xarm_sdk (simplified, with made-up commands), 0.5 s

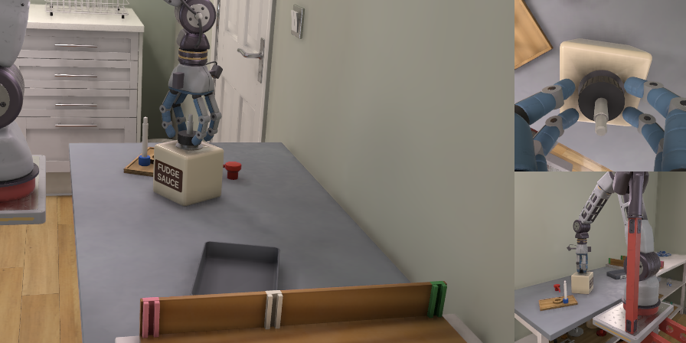R 707 -1 141, 0 0 -100, 64 -77 0, 50, tips 18 -33 146, 18 33 146, -18 33 147, -18 -33 146. Camera 424 -1521 600, 26 91 -33, 96 -25 7
arm.set_servo_cartesian([707.1, -0.6, 141.1, -180.0, -0.1, 39.7])
arm.set_gripper_position(338)
arm.move_thumb(18.2, -33.2, 146.1)
arm.move_index(18.4, 33.0, 146.0)
arm.move_middle(-18.4, 32.9, 146.9)
arm.move_ring(-18.4, -32.9, 146.3)

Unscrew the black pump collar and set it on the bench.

arm.set_servo_cartesian([707.1, -1.2, 140.0, -180.0, -0.1, 39.6])
arm.set_gripper_position(134)
arm.move_thumb(18.2, -22.4, 146.6)
arm.move_index(18.4, 21.5, 146.5)
arm.move_middle(-18.4, 23.0, 146.9)
arm.move_ring(-18.4, -22.6, 147.1)
